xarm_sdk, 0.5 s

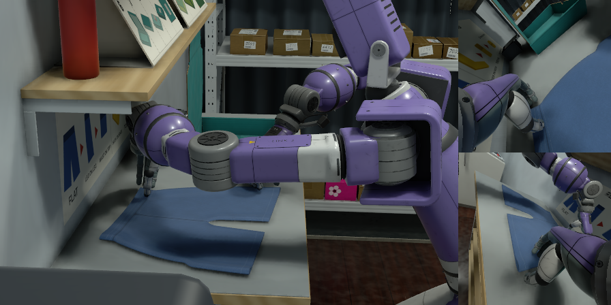R 395 -140 24, 6 9 -99, 54 84 10, 46, tips 15 16 124, 21 77 125, 4 77 125, -12 78 122. L 659 -23 24, 10 6 -99, -30 95 3, 42, tips 14 -19 124, 21 -75 125, 4 -75 125, -12 -76 122. Base. Camera 10 1414 655, 28 -90 -33, -95 -30 1
right.set_servo_cartesian([394.8, -140.4, 24.3, 174.0, -0.1, 147.4])
right.set_gripper_position(405)
right.move_thumb(15.0, 16.3, 124.1)
right.move_index(20.9, 77.0, 125.4)
right.move_middle(4.2, 77.1, 125.3)
right.move_ring(-12.3, 78.0, 121.6)
left.set_servo_cartesian([658.5, -23.0, 24.2, 178.4, 6.8, -162.8])
left.set_gripper_position(368)
left.move_thumb(14.4, -18.9, 124.3)
left.move_index(20.8, -75.3, 125.3)
left.move_middle(4.0, -75.5, 125.5)
left.move_ring(-12.2, -76.4, 121.6)
base.move(0.0, 0.0, 0.0)

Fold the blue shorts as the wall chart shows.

right.set_servo_cartesian([394.8, -140.5, 21.0, 174.0, -0.1, 147.4])
right.set_gripper_position(404)
right.move_thumb(15.1, 16.7, 124.3)
right.move_index(20.9, 76.9, 125.6)
right.move_middle(4.1, 77.0, 125.3)
right.move_ring(-12.3, 77.8, 121.6)
left.set_servo_cartesian([658.7, -22.3, 20.9, 178.3, 6.7, -162.8])
left.set_gripper_position(367)
left.move_thumb(14.6, -18.6, 124.4)
left.move_index(20.7, -74.8, 125.2)
left.move_middle(4.3, -74.9, 125.5)
left.move_ring(-12.3, -76.5, 121.6)
base.move(-0.2, -0.2, 0.0)
